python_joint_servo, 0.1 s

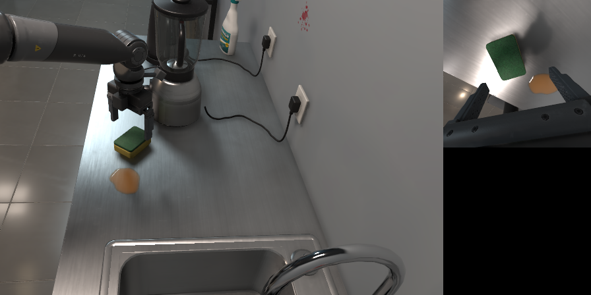R joints -20 32 19 80 -11 70 -10, 594 338 99, 1 0 -100, 76 -65 1, 110. Camera 650 -467 751, 18 73 -66, 98 -13 13
arm.servo_j([-0.341, 0.564, 0.329, 1.392, -0.193, 1.214, -0.176])
arm.gripper.move(0.110)

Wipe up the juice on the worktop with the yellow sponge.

arm.servo_j([-0.374, 0.617, 0.341, 1.328, -0.205, 1.230, -0.194])
